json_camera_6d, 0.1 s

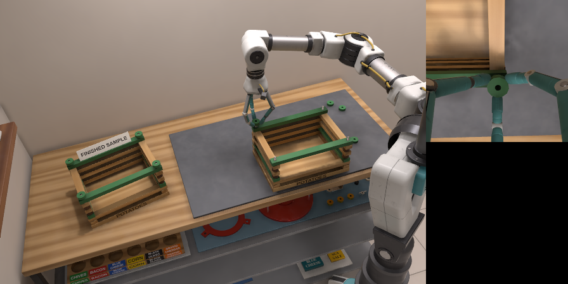R 161 -76 1505, 9 74 67, -96 -12 25, 23, tips 0 -16 199, 15 10 199, -17 10 199. Base. Camera 1144, -11 -74 -66
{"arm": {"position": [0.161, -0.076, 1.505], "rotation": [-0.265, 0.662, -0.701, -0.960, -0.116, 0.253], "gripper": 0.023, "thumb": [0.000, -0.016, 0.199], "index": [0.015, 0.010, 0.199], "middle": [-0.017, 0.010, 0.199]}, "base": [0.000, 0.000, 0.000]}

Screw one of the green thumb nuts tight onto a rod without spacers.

{"arm": {"position": [0.161, -0.072, 1.507], "rotation": [-0.265, 0.662, -0.701, -0.960, -0.115, 0.254], "gripper": 0.008, "thumb": [0.000, -0.007, 0.197], "index": [0.000, 0.003, 0.194], "middle": [0.000, 0.001, 0.193]}, "base": [0.000, 0.000, 0.000]}
